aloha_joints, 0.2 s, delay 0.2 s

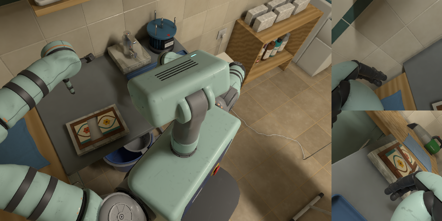R joints 5 63 -12 120 108 -77 -21, 339 -268 76, 2 3 -100, 32 95 4, 71, tips 13 -2 104, 17 81 106, 3 81 105. L joints 122 53 -83 110 118 -98 114, 438 42 399, 0 0 -100, -100 0 0, 81, tips 13 10 103, 18 -89 104, 3 -90 105. Torso joints 339. Base. Camera -90 246 1016, 29 -45 -84, -80 -60 5
[2.129, 0.921, -1.450, 1.915, 2.051, -1.705, 1.995, 1.00, 0.013, 0.010, 0.103, 0.018, -0.089, 0.104, 0.003, -0.090, 0.105, 0.081, 1.098, -0.216, 2.096, 1.890, -1.335, -0.367, 0.88, 0.013, -0.002, 0.104, 0.017, 0.081, 0.106, 0.003, 0.081, 0.105, 0.339, 0.000, 0.000, 0.000]

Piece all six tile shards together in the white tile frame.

[2.126, 0.921, -1.451, 1.913, 2.049, -1.704, 1.992, 1.00, 0.013, 0.010, 0.103, 0.018, -0.089, 0.104, 0.003, -0.090, 0.105, -0.192, 1.195, 0.037, 1.923, 2.171, -1.421, -0.746, 0.88, 0.013, -0.002, 0.105, 0.017, 0.081, 0.106, 0.003, 0.081, 0.105, 0.339, 0.000, 0.000, 0.000]
